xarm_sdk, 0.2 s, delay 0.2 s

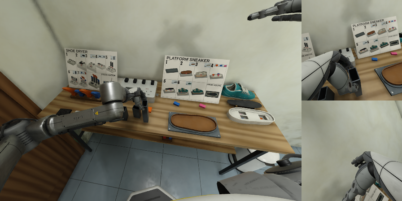R 475 -456 564, 93 22 -30, 24 -97 4, 104, tips 9 -10 133, 25 112 135, 7 113 135, -11 113 131. L 547 -78 160, -12 -41 -91, -96 28 0, 40, tips 14 -21 134, 25 -77 135, 7 -78 135, -11 -47 60. Base. Camera 132 -20 632, 67 -16 -73, -23 -97 0
right.set_servo_cartesian([474.5, -456.2, 563.8, 172.5, -72.4, 21.1])
right.set_gripper_position(850)
right.move_thumb(8.8, -10.0, 133.1)
right.move_index(24.9, 112.2, 134.9)
right.move_middle(6.5, 112.7, 135.3)
right.move_ring(-11.4, 113.1, 131.3)
left.set_servo_cartesian([547.4, -77.7, 160.3, -180.0, -25.0, -106.4])
left.set_gripper_position(326)
left.move_thumb(13.8, -21.5, 134.1)
left.move_index(25.3, -76.9, 135.2)
left.move_middle(6.8, -78.0, 135.4)
left.move_ring(-10.8, -47.0, 60.1)
base.move(0.0, 0.0, 0.0)

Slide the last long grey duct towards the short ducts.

right.set_servo_cartesian([474.5, -456.3, 563.8, 172.3, -72.4, 21.2])
left.set_servo_cartesian([549.2, -78.3, 151.9, -180.7, -24.0, -107.2])
left.set_gripper_position(204)
left.move_thumb(12.8, -35.7, 130.9)
left.move_index(24.7, -70.1, 133.9)
left.move_middle(6.9, -71.9, 133.3)
left.move_ring(-10.8, -47.1, 60.2)
base.move(0.1, 0.2, 0.0)
